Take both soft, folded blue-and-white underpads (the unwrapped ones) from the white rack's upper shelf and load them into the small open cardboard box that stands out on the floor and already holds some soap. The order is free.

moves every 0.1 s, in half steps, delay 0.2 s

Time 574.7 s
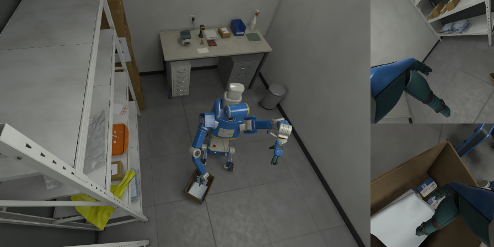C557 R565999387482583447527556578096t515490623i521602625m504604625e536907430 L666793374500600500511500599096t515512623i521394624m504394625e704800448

R497388495502500499500e458418491
R498388496e463418495
R498388496
R498394496
R497396495
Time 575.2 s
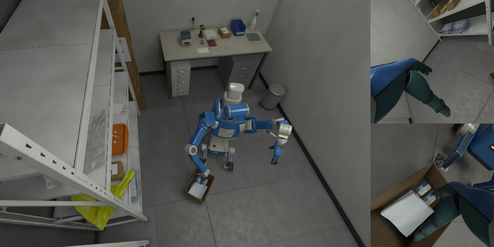C557 R564997386482583447527556578096t515487623i522605624m504606625e526885427 L666793374500600500511500599096t515512623i521394624m504394625e703801448

R498416496
R499438498e490458503
R498468501
hold
R500496500
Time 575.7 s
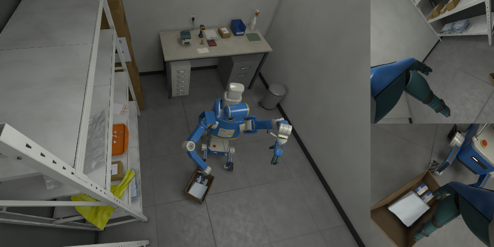C557 R563979385482583447527556579096t515487623i522605624m504606625e521872429 L666793374500600500511500599096t515512623i521394624m504394625e703801448

hold
hold
hold
hold
hold
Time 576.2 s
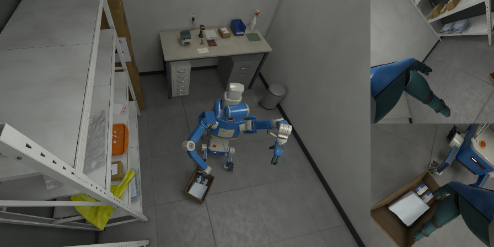C557 R563978385482583447527556579096t515487623i522605624m504606625e521872429 L666793374500600500511500599096t515512623i521394624m504394625e703801448

hold
hold
hold
hold
hold
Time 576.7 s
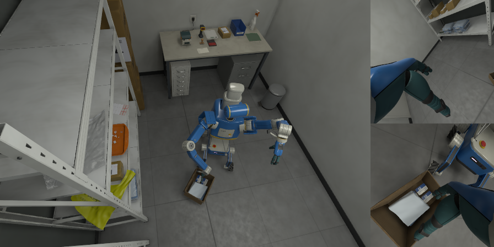C557 R563979385482583447527556579096t515487623i522605624m504606625e521872429 L666793374500600500511500599096t515512623i521394624m504394625e703801448

done
